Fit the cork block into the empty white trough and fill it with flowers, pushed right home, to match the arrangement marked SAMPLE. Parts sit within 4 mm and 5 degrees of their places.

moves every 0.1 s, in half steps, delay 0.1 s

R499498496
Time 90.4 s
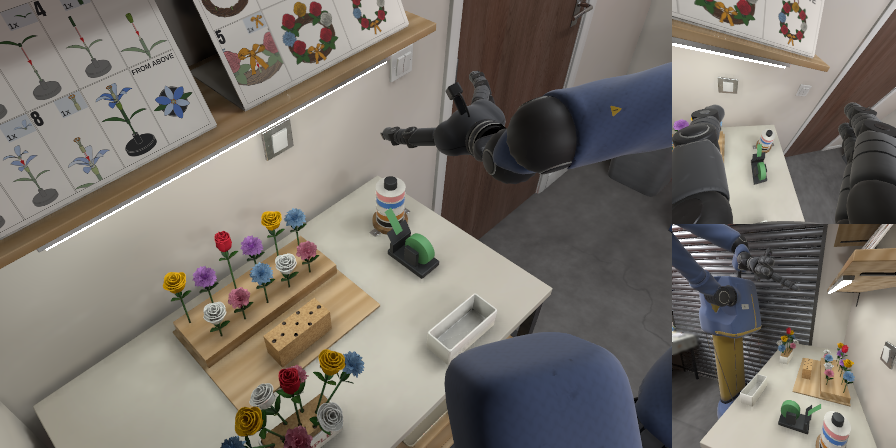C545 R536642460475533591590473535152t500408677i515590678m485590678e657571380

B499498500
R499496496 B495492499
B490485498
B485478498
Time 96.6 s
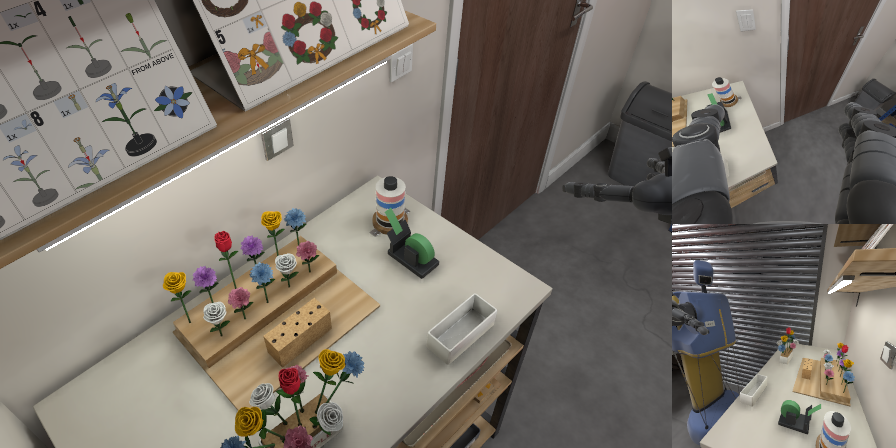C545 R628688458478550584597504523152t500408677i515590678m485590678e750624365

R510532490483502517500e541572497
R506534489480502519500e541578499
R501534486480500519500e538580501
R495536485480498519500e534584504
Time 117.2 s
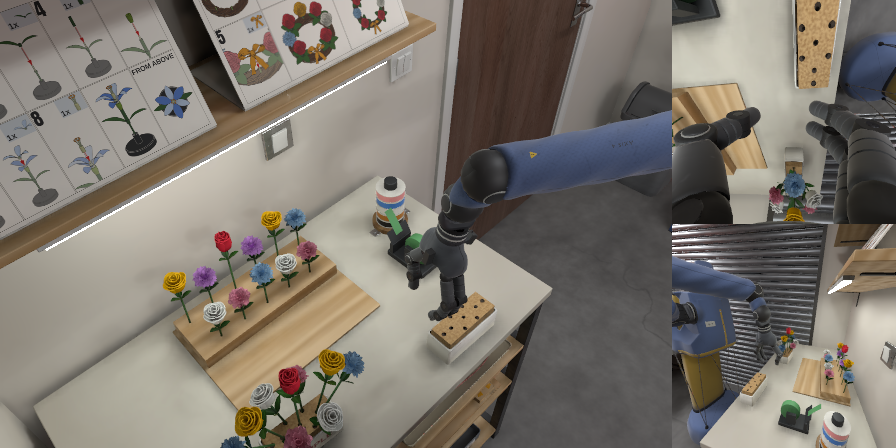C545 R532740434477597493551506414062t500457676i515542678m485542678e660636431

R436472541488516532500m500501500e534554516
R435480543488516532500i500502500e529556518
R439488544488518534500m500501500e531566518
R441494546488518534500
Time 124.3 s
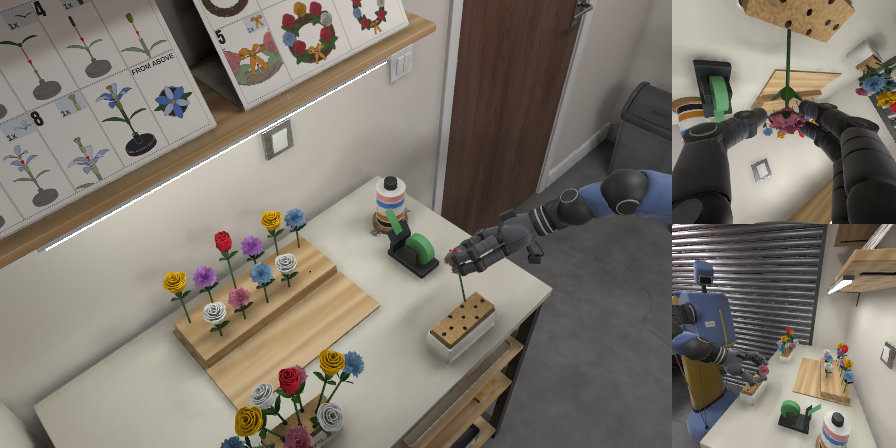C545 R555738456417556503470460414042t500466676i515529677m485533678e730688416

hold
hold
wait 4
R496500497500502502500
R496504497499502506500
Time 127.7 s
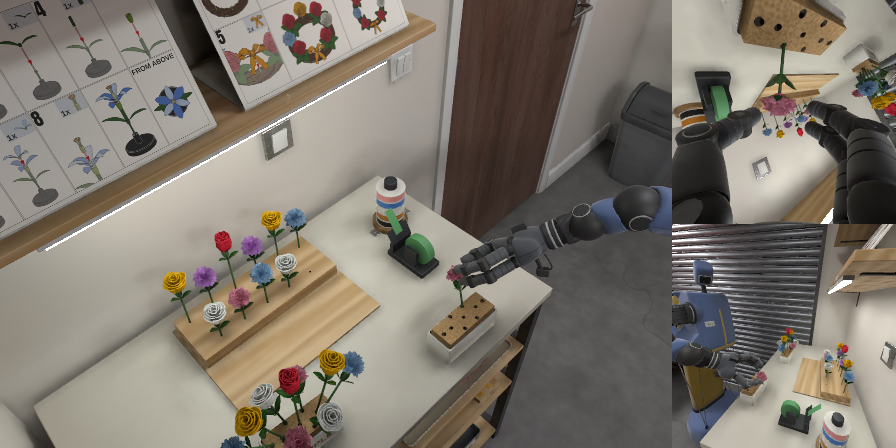C545 R556740453415553504471459414060t500458676i515540678m485541678e732690414

R415450511506496489500t500499500e418466558
R407448509506494487500
R405454507507492485500
R403458509509492485500
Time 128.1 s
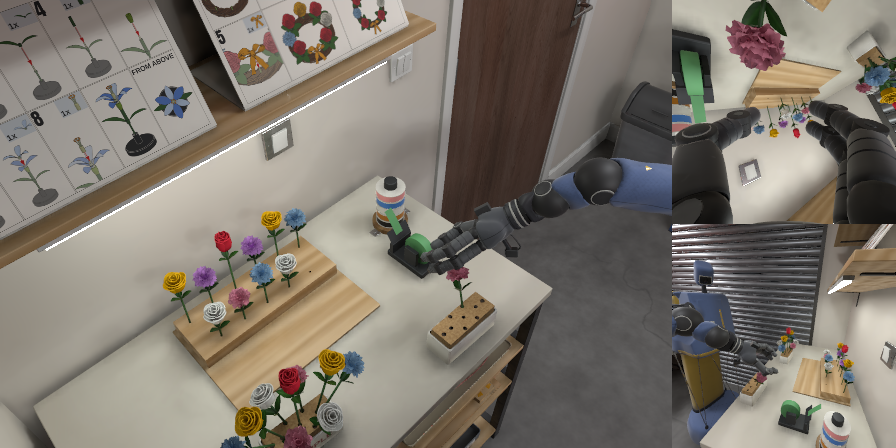C545 R539731455420560502472465411062t500457677i515542678m485542678e717684424

R403460509509492485500e386448546
R401466506509494483500e383442540
R397470506509494483500e376446534
R398476504509492483500e371450527
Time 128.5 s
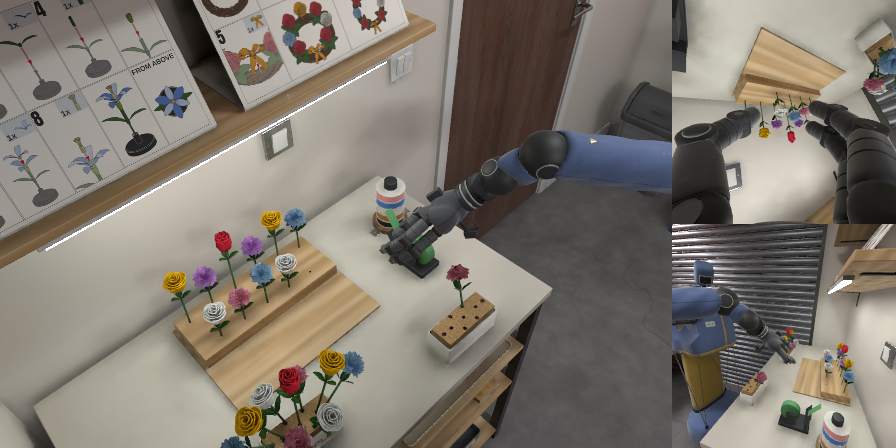C545 R517724458427568501474473407062t500457676i515542678m485542678e691672435

R398480504509492483500e368454521
R396484503511492484500e368454512
R396492501511492484500e367458504
R396496499509494485500e366462498
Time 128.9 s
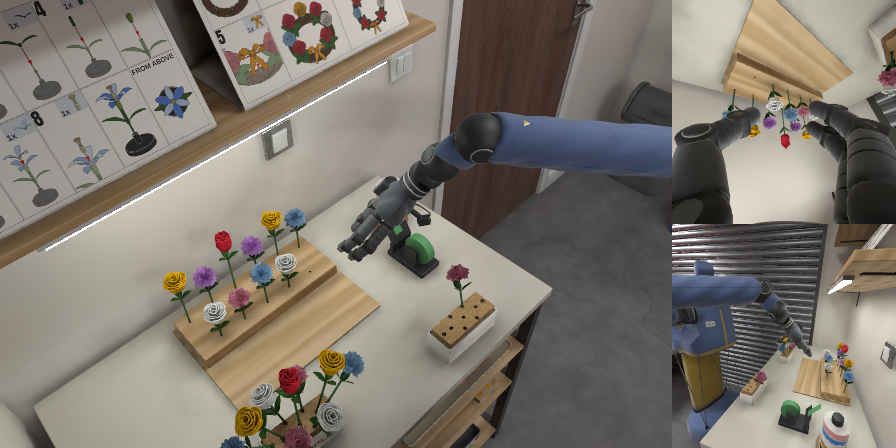C545 R494721459436577501478482404062t500457676i515542678m485542678e661661439

R397502497509494485500e365470492
R399512498508494487500e366476486
R399520496508494487500e369486480
R401528494508494489500e370496478
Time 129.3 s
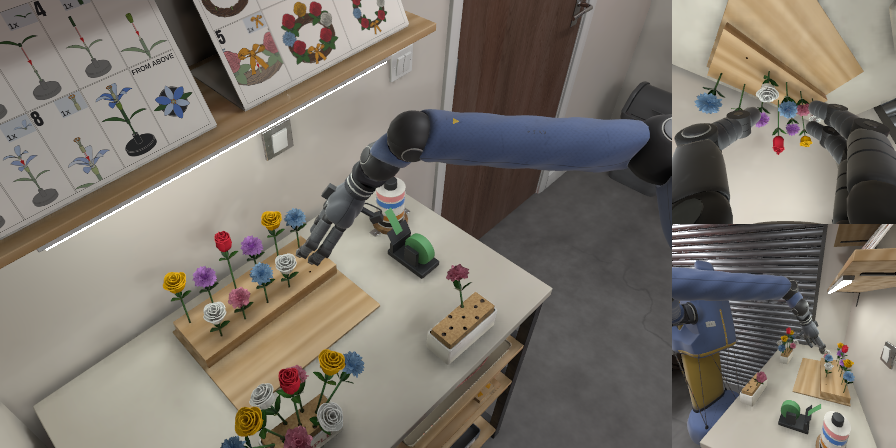C545 R472724459445583501482489402062t500457676i515542678m485542678e631653437

R406536493508496491500
R418542493505498493500
R432546492
R454540494
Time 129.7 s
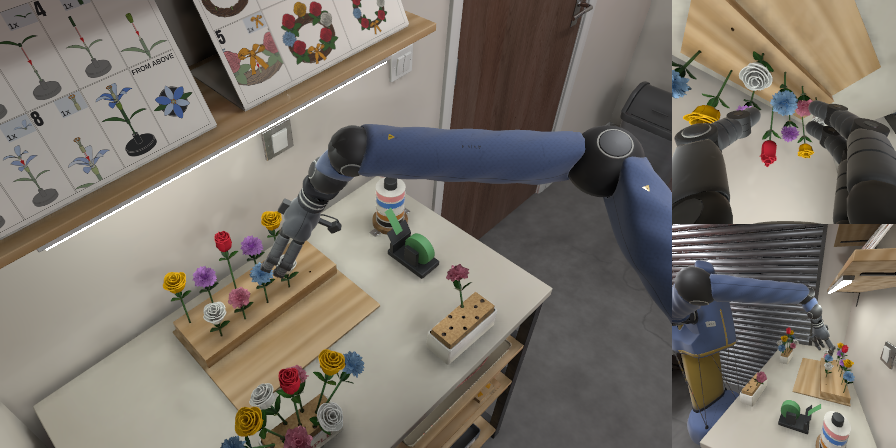C545 R452732458451587502485494401062t500457676i515542678m485542678e605653432

R476530496
R490512498
R497502495502500500500
hold
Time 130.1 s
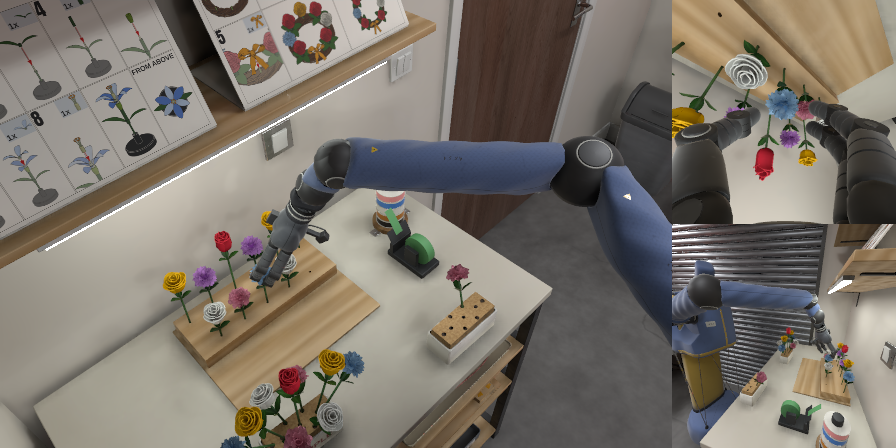C545 R447738458451587503485495401062t500457676i515542678m485542678e597657430

hold
hold
hold
R500498498
R500498498
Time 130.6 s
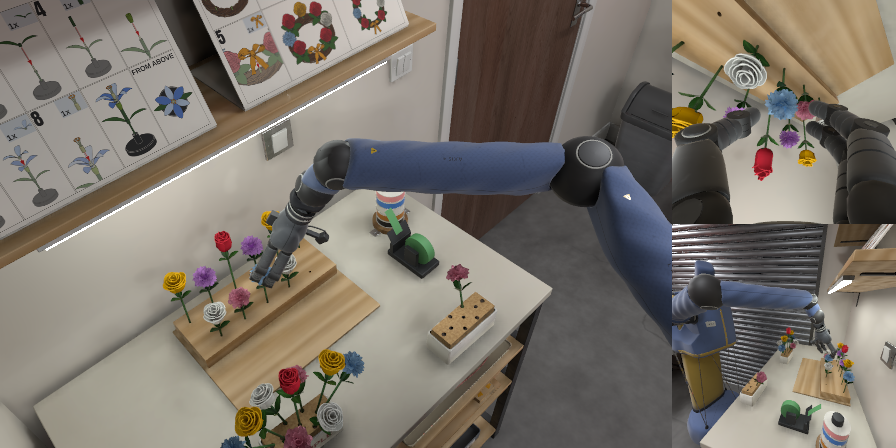C545 R447738458451587503485495401062t500457676i515542678m485542678e597657430

R500498498
R500498498
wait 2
R497508495
R492520497
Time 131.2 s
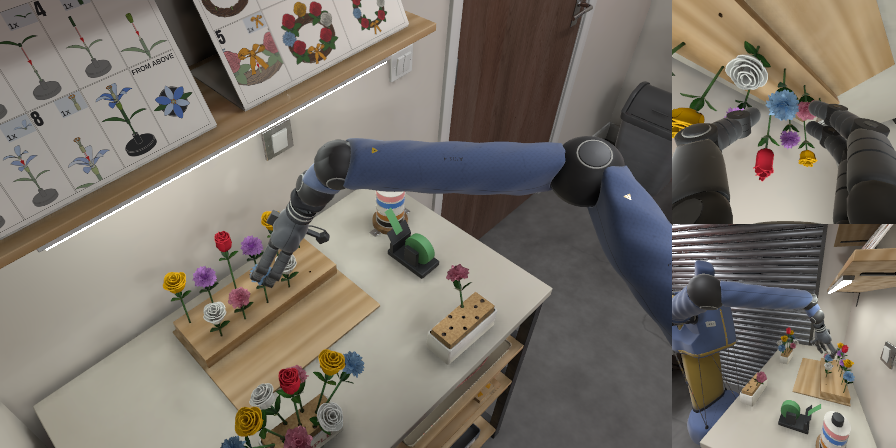C545 R447738458451587503485495401062t500457676i515542678m485542678e598657431

R488528498
R484530497t500504500i500495500m500496500
R486524497t500505500m500495500
R488518498t500505500i500494500m500495500
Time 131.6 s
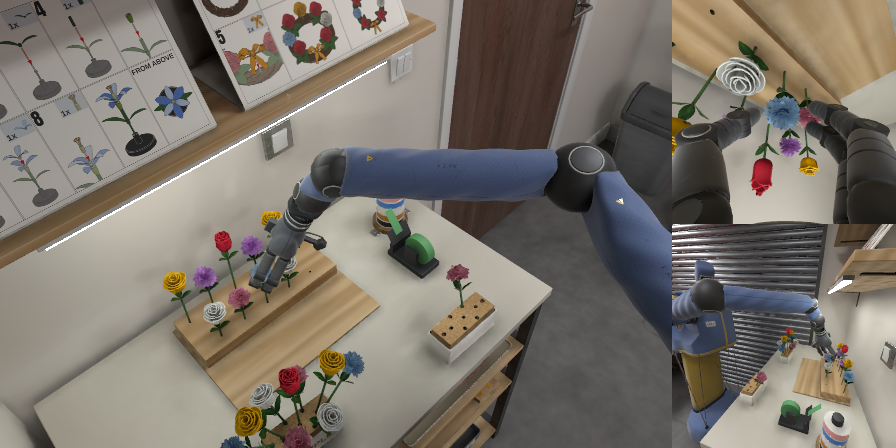C545 R445744458451587503485495401061t500458677i515541678m485542678e595661431

R494508497t500505500i500494500m500495500
Rt500505500i500494500m500495500
Rt500505500i500494500m500495500
Rt500499500i500494500m500500499
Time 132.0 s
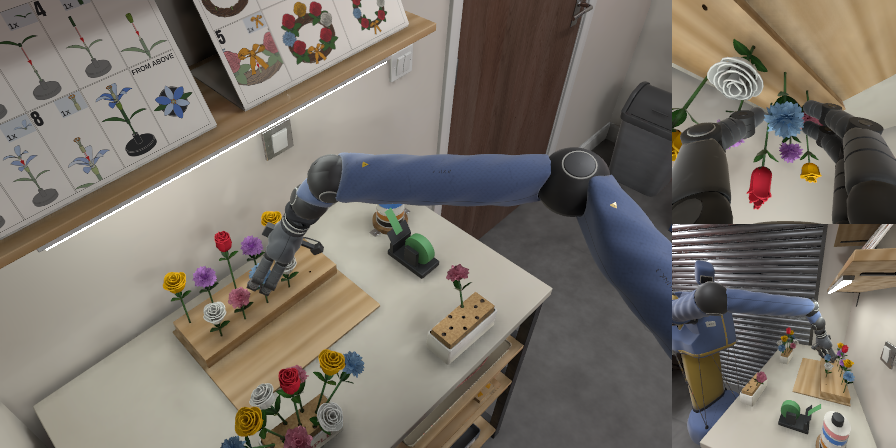C545 R444747458451587503485495401049t500464677i515533679m485536678e594662431

Rt500499500i500498500
Rt500506499i500497499m500496499
R498498498t500512497i500495498m500492499
Rt500515496i500492497m500490498
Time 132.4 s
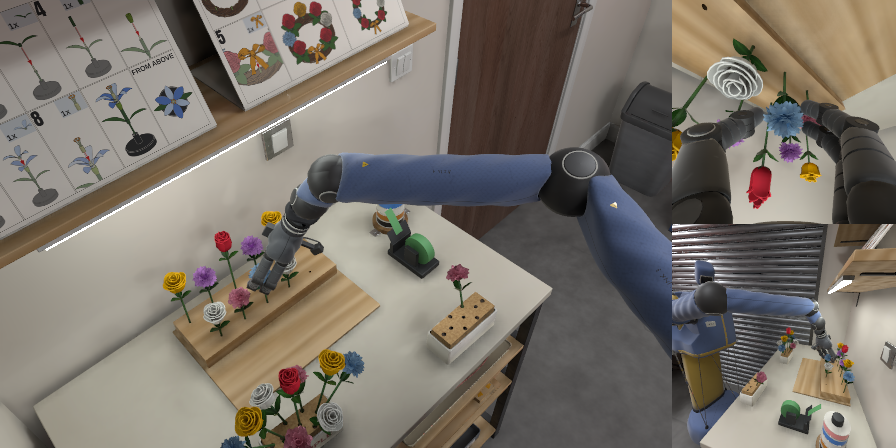C545 R443747458451587503485495401048t500463677i515531679m485536678e593662430

Ri500491497m500490498
Rt500512497
hold
Ri500491498
R499496496
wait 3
R499478496
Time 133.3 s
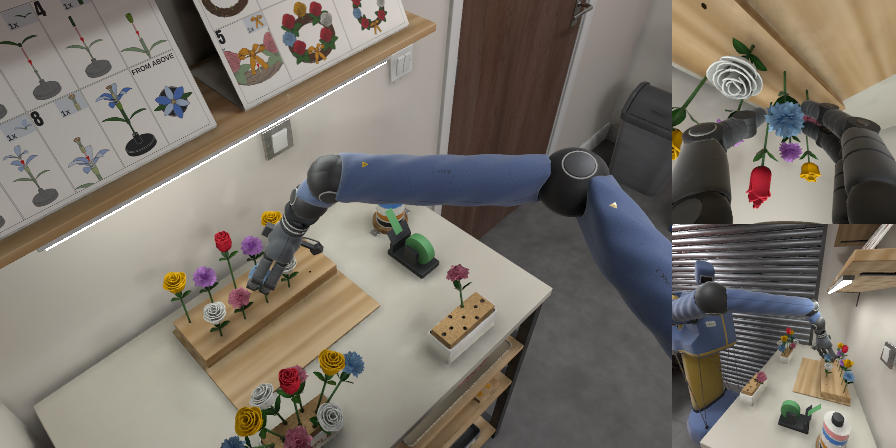C545 R443747458451587503485495401045t500465676i515531678m485535678e593662430

R499460496e496478491
R501452496
R501454494
R511462486502500498500
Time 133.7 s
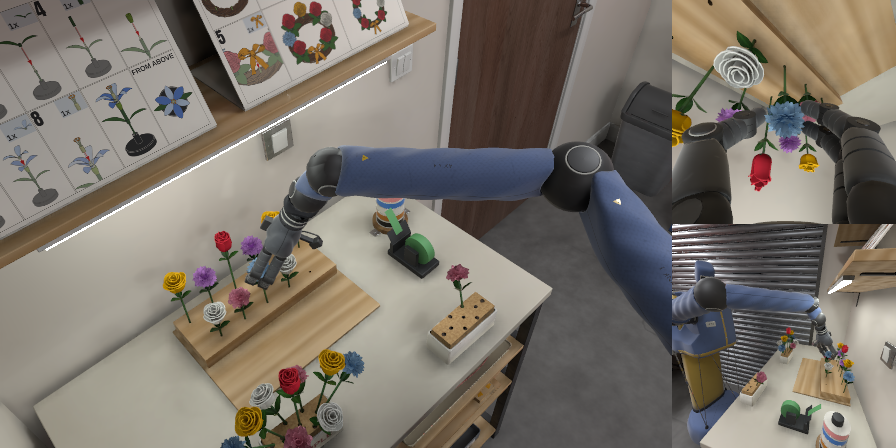C545 R443739458450587503485495401045t500465676i515531678m485535678e594656429

R526472470505500495500
R545472453508498489500
R562468436511498486500
R570470427513498482500e525440486
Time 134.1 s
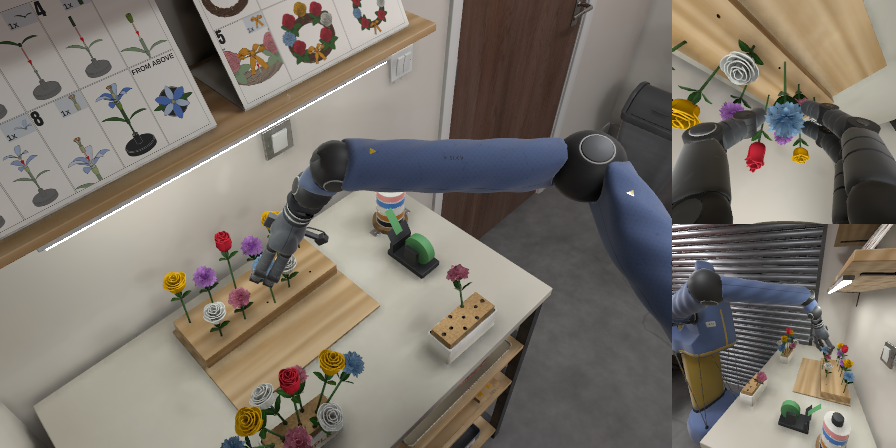C545 R449734452454588506486499401045t500465676i515531678m485535678e598651429

R575474424516496479500e514434478
R577476425519496475500
R580480427519496473500
R582482430519496473500
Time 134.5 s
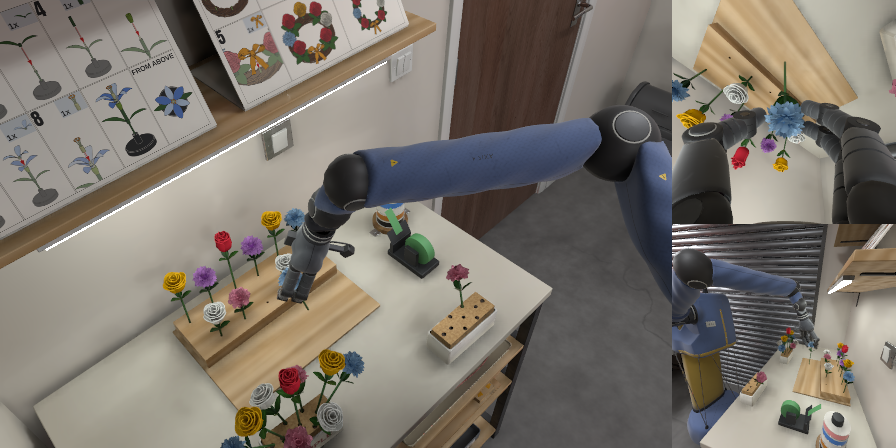C545 R466728437466592517489514402045t500465676i515531678m485535678e604637425

R584486430519498473500e490440464
R582490432519498473500e486442463
R581494434519496473500e484432452
R583498436517496475500e485406428
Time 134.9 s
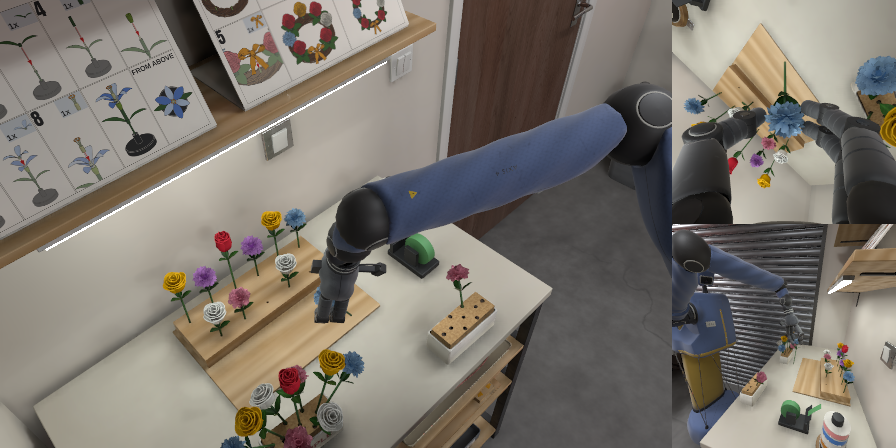C545 R485725422482593531495530405045t500465676i515531678m485535678e605623418

R588502439516498477500e485386404
R594510442516498477500e487396404
R594518452514500480500e489418415
R591528468509500485500e501450449
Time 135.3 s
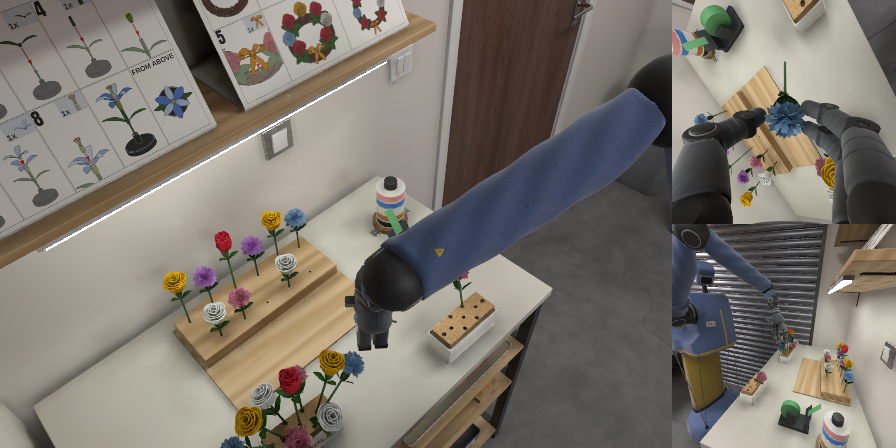C545 R505726410495590543504544410045t500465676i515531678m485535678e603601400

R581536480504500491500e514486492
R560536497e516508515
R531526506
R512514502m500489498
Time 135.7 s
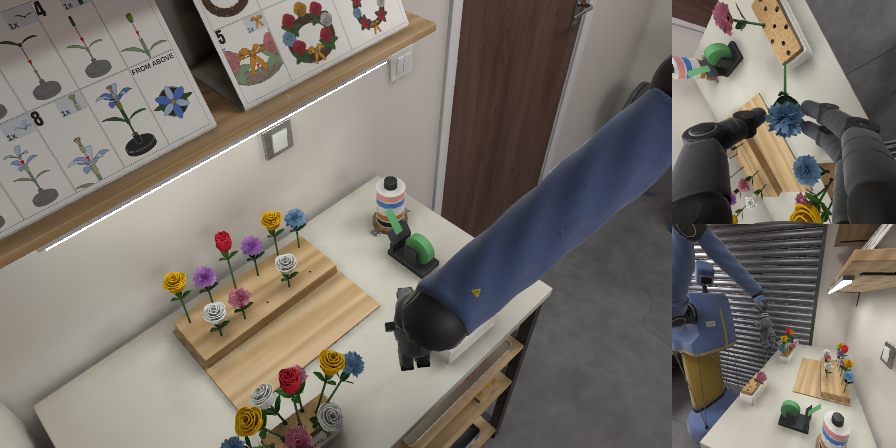C545 R523733406501588548507548412045t500465676i515531678m485535678e605595394

hold
hold
hold
R500498498
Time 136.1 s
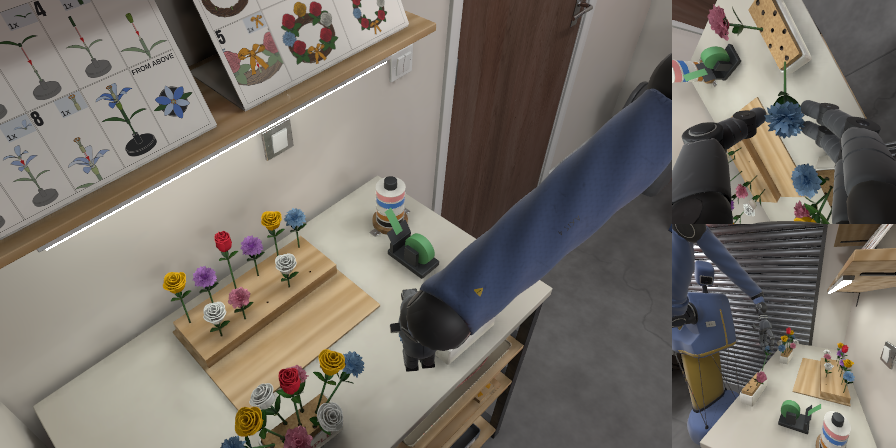C545 R524735406502588547507547412045t500465676i515531678m485535678e605596395

hold
hold
hold
R508502503498500502500
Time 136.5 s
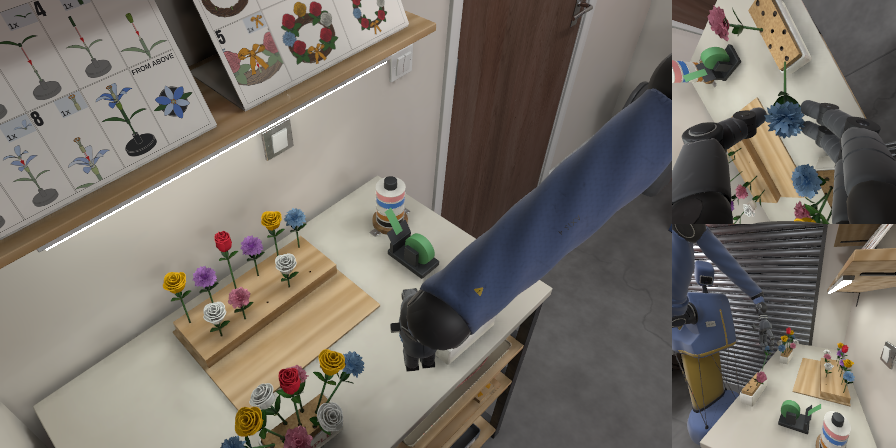C545 R524736407502588547507547412045t500465676i515531678m485535678e606596395

R515508509495502503500
R515510509495502503500
R509510506
R508510503
